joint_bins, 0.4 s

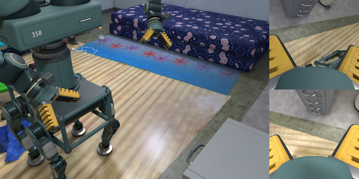R joints 61 66 26 129 -21 -34 116, 447 -215 162, 64 36 -68, 41 -91 -9, 87. L joints 49 49 -5 126 94 41 11, 386 302 194, 54 -55 -64, -44 -83 34, 87. Torso joints 54. Camera 946 -495 583, -55 64 -54, 76 65 -1

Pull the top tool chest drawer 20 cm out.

90 135 116 115 143 110 105 216 128 128 128 128 128 128 128 254 128
